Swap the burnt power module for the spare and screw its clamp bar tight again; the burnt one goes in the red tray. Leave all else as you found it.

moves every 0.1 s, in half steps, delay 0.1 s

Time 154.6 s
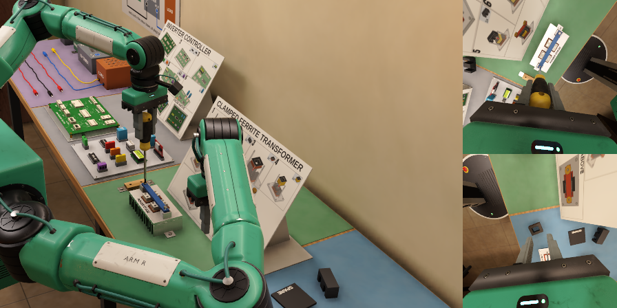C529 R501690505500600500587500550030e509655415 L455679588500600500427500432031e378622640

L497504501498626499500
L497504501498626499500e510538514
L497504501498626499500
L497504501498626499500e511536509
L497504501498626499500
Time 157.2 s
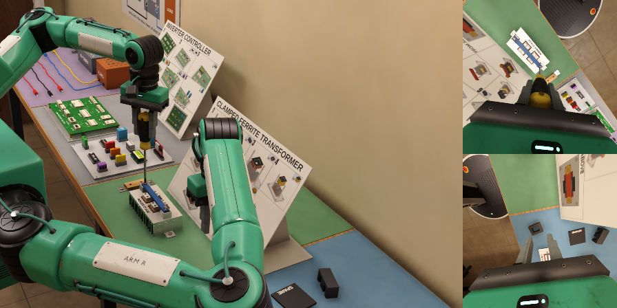C529 R501689505500600500587500550030e509655415 L455678589500600500407500537031e381632643

L496498502500386500500e492470490
L494498501500386500500
L498498499502384501500e495466485
L499498497502384501500
L497498501500386500500e494466484
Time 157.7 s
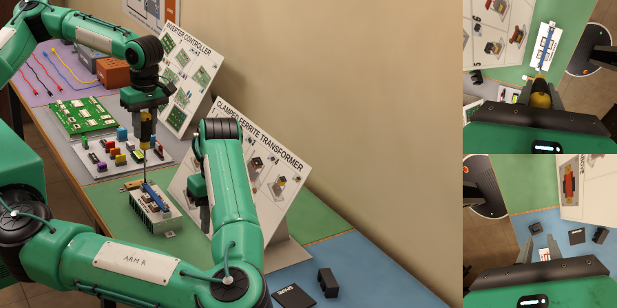C529 R501689505500600500587500550030e509655415 L455678589500600500427500431031e378624640

L496500502500394500500
L496502502500430500500
L497506501500480500500
L498506499500542500500e507514504
L499504502498588499500
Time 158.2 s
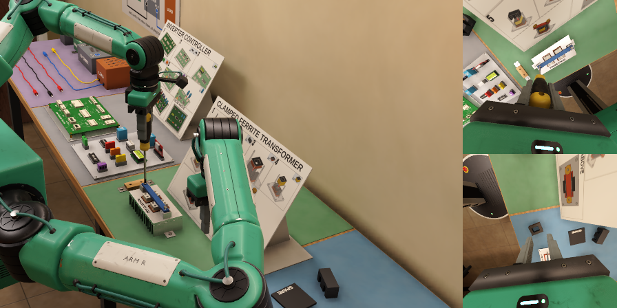C529 R501689505500600500587500550030e509655415 L455679589500600500476500403031e377618638

L497504501498612499500e511538516
L497504501498618499500
L496504500499618497500e510536514
L498504499498618499500
L497504501498618499500e509536513
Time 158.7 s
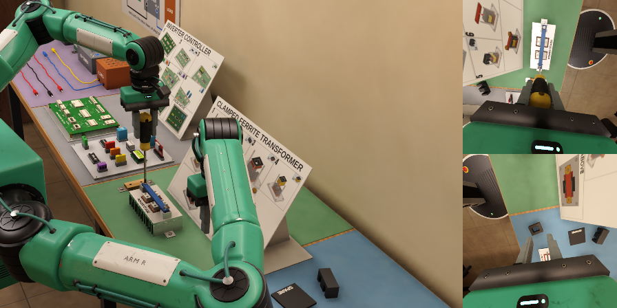C529 R501690505500600500587500550030e509655415 L455679589500600500406500466031e379626641

L497504501498618499500
L497504501498618499500e507534512
L497504501498618499500
L497504501498618499500e509532508
L497504501498618499500
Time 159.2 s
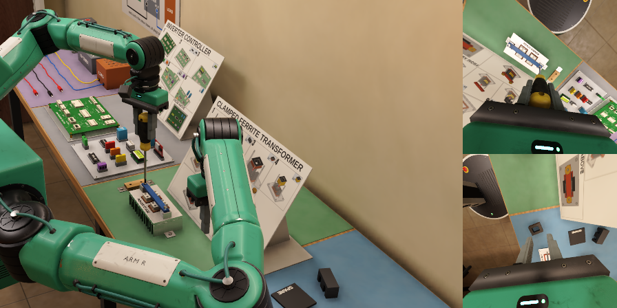C529 R501689505500600500587500550030e509655415 L455679589499600500423500563031e382634643

L497504501498620499500e506532509
L496504500499620497500
L496504500499618497500e508530505
L497504501498610499500
L496504502498572499500
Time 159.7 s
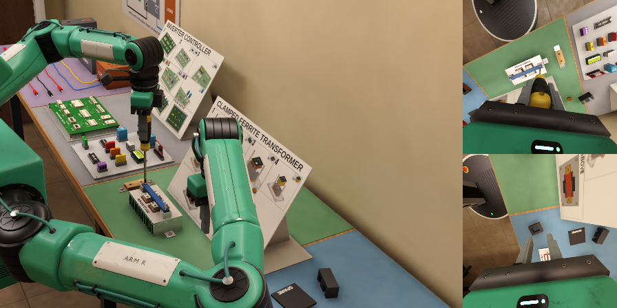C529 R501689505500600500587500550030e509655415 L455679589500600500515500599031e384640645

hold
L497504501500508500500
hold
hold
L497494501
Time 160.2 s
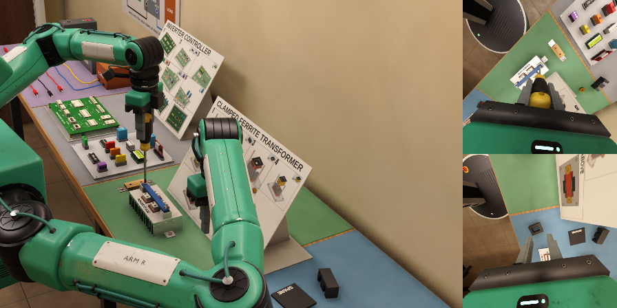C529 R501689505500600500587500550030e509655415 L455679589500600500536500593031e384643645

L498486499500498500500
L498480499500486500500
L500482496500468500500e502482494
L501488491500444500500e500476493
L504490486500422500500e505474489
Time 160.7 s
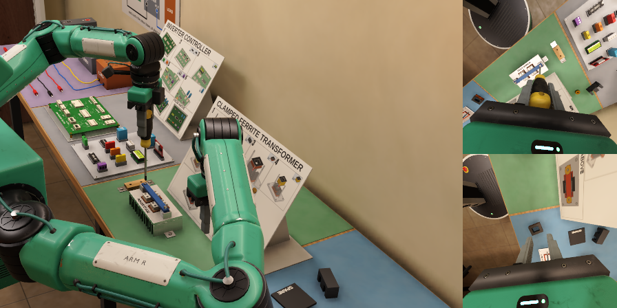C529 R501689505500600500587500550030e509655415 L456676588499600500521500598031e385641644

L508492484500408500500e509474487
L511494479502400501500e510470485
L511494476502396501500e515470481
L510494478502394501500e512468481
L508496479500394500500e507466481
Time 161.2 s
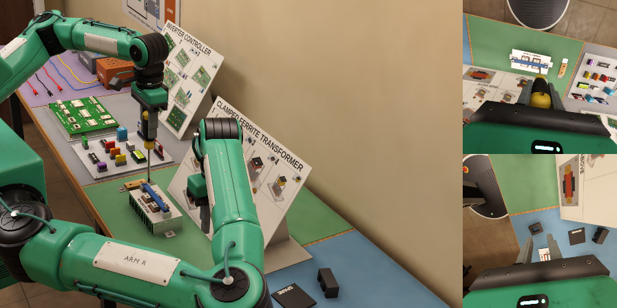C529 R501689505500600500587500550030e509655415 L459675583499600500440500580031e387633640

L507496478501396498500
L510498478502396501500
L512498477502394501500e513468475
L510498480500394500500e510464473
L508496479500394500500e506464475
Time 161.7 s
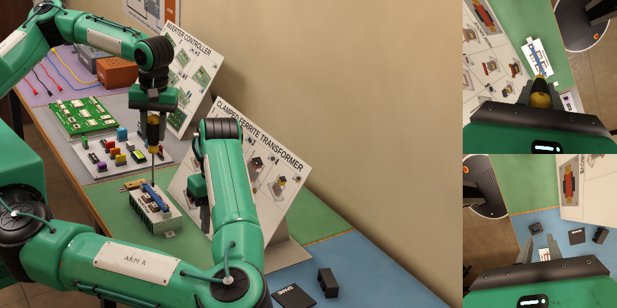C529 R501690505500600500587500550030e509655415 L462674577499600500400499498031e389624635

L508498479500396500500e508466472
L511498479502396501500e510464469
L508498479500394500500e509464468
L510496478500394500500e509464468
L508498479500394500500e508462465
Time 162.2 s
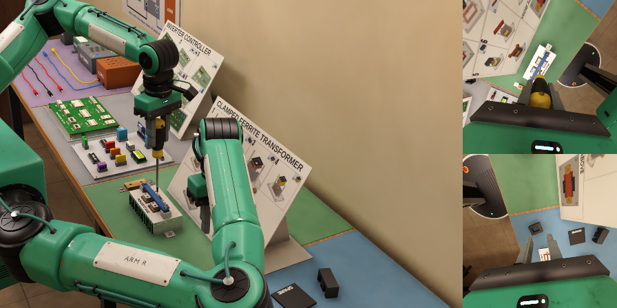C529 R501689505500600500587500550030e509655415 L465674572500600500443499418031e391614627

L508498479500394500500e509462460
L510498480500396500500e508462458
L512498477502396501500e509464456
L512498477502396501500e510462452
L507500478501396498500e505462451
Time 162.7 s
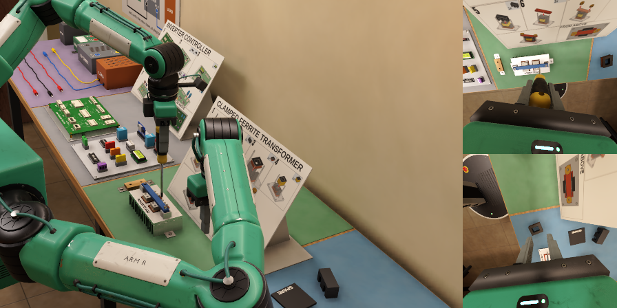C529 R501689505500600500587500550030e509655415 L469674566499600500532500405031e392604617

L507498481501404498500e503466454
L507498485500418500500e505474458
L505500489500440500500
L502504494500462500500
L499502497500482500500
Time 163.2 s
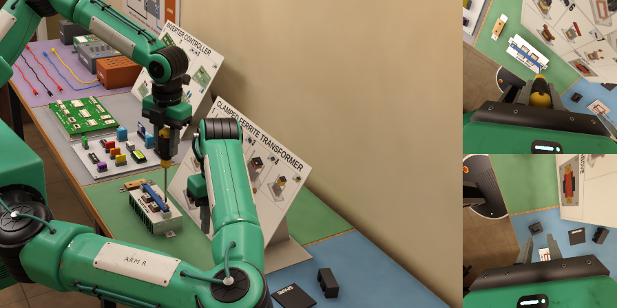C529 R501690505500600500587500550030e509655415 L471675561499600500586500450031e393596606

hold
hold
L493500496501500498500
L493502493
L494504494
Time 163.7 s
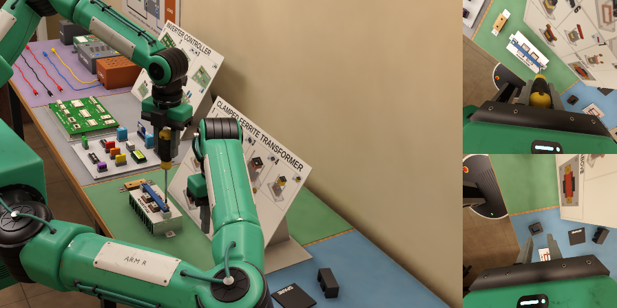C529 R501690505500600500587500550030e509655415 L471676561500600500589500454031e393595605

L497506498
L497510501
L497510501
hold
hold
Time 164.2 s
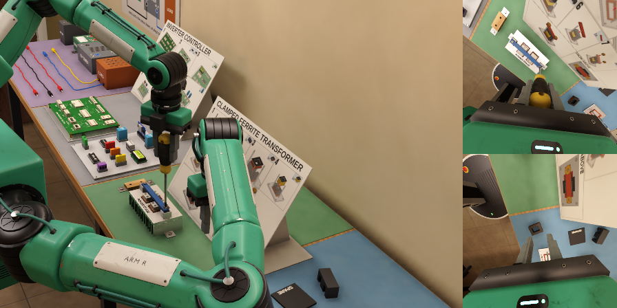C529 R501689505500600500587500550030e509655415 L471678560500600500589500454031e394595604

L497502498500546500500e509518520
L497504498500594500500e516538539
L496504502497618501500e518550547
L496504502497620501500
L497504501497622501500e518554542
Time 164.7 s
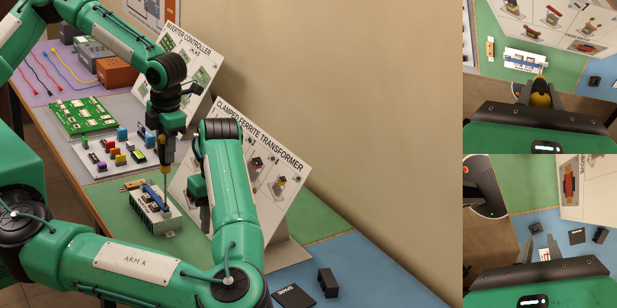C529 R501690505500600500587500550030e509655415 L471678560500600501545500411031e396600610

L498504499499622502500
L498504499499622502500e519552533
L497504501497620501500
L496504500497620501500e515548529
L494504498498620499500
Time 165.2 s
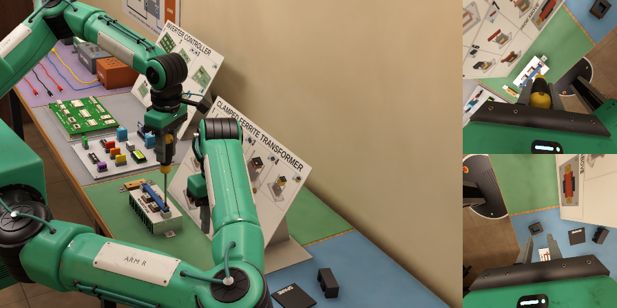C529 R501689505500600500587500550030e509655415 L471678560500600501443501418031e400613619

L494504498498622499500e515546521
L496504502497622501500
L496504500499620502500e516546515
L497504498499620502500
L497504498499622502500e515540510
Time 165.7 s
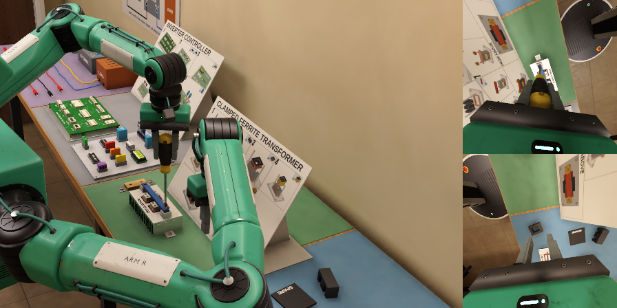C529 R501690505500600500587500550030e509655415 L471678561501600501400501500031e403623624

L496504500499622502500
L494502501497620501500e512540510
L494502501497620501500
L496502500499622502500e512536508
L497502501499622502500
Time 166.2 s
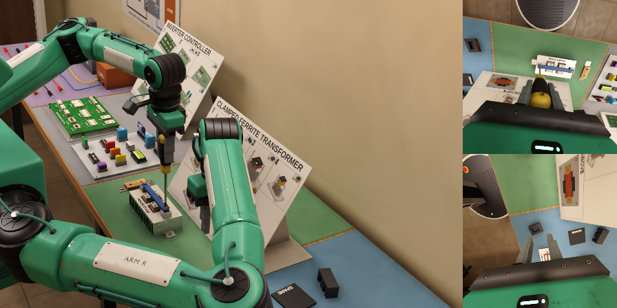C529 R501690505500600500587500550030e509655415 L471678561501600501452500587031e406632626

L497502501499620502500e511534505
L496502500499612502500
L498502499499574502500
hold
L496502502497506501500
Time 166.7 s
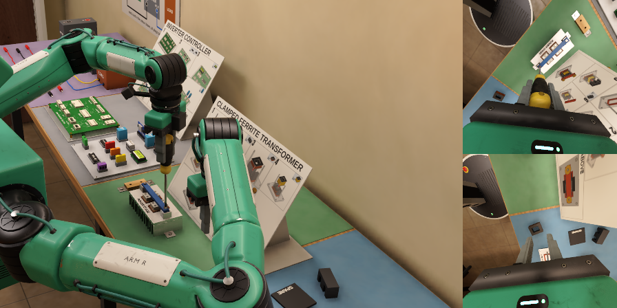C529 R501689505500600500587500550030e509655415 L471678561500600501544499590031e409639627

hold
hold
L497498501
L498492499500492500500
L498492499500452500500e499482494
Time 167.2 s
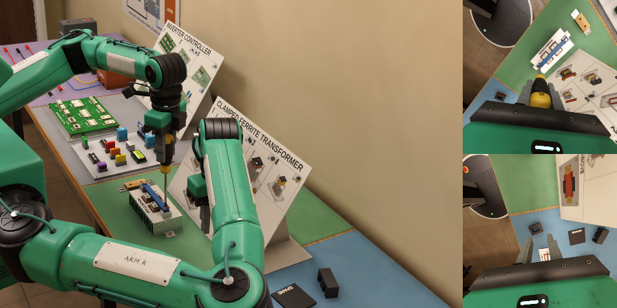C529 R501690505500600500587500550030e509655415 L471678561500600500544500590031e408640627

L498494499500406500500e494472494
L497496501500382500500
L497498501500378500500e492470495
L497498501500378500500
L496498500500376500500e491466492
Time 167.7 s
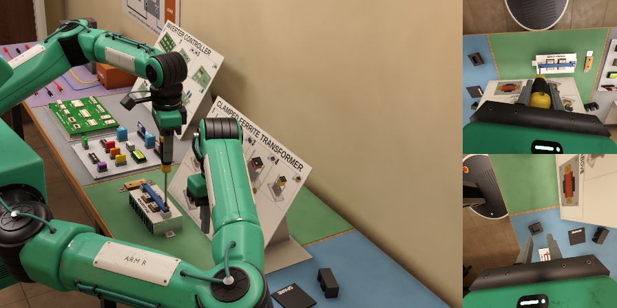C529 R501689505500600500587500550030e509655415 L471677561500600500460500592031e407634626

L496496500500376500500
L497496501500378500500e490462486
L497498501500378500500
L497496501500376500500e492462483
L496498500500376500500e489460484
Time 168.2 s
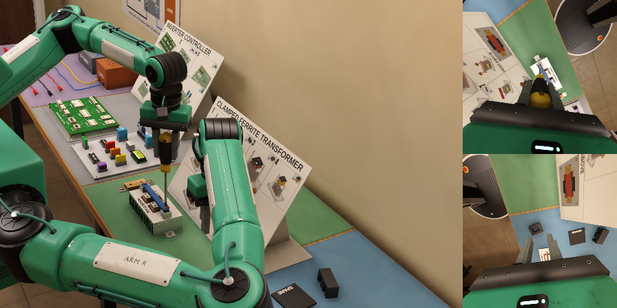C529 R501690505500600500587500550030e509655415 L471677560501600500400501506031e404624624

L496498500500376500500
L496498500500376500500e489460481
L497496501500378500500
L497496501500378500500e487456475
L498498499500376500500
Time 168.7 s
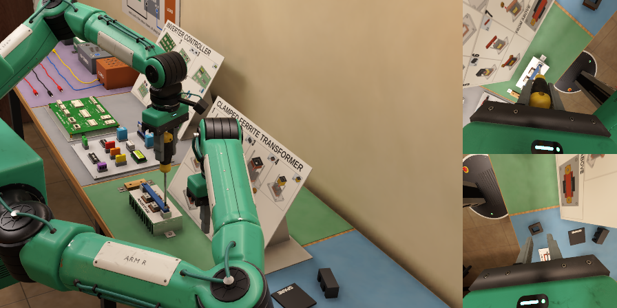C529 R501689505500600500587500550030e509655415 L471677560500600500450501413031e400614620

L497496501500376500500e485454467
L497498501500378500500
L497496501500378500500e484454461
L497498501500376500500
L496496500501376498500e484454454
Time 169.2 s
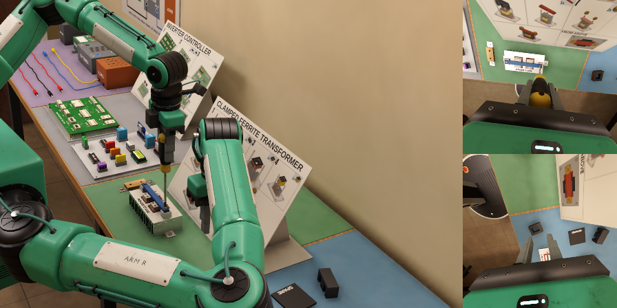C529 R501690505500600500587500550030e509655415 L471677560500600500555500416031e396602611

L496498500501386498500e487456454
L497502501500426500500
L496506502498478499500
L495506504498544499500e508522521
L496502500500594500500
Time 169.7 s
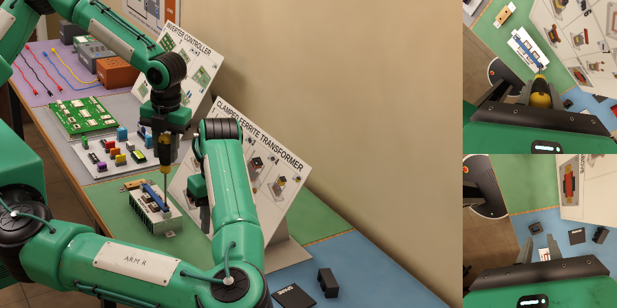C529 R501690505500600500587500550030e509655415 L471678560501600500593500463031e394594603

L497500501500620500500e522552547
L500502500499624502500
L500502500499624502500e521554542
L497502501498624499500
L496502500498624499500e518550535
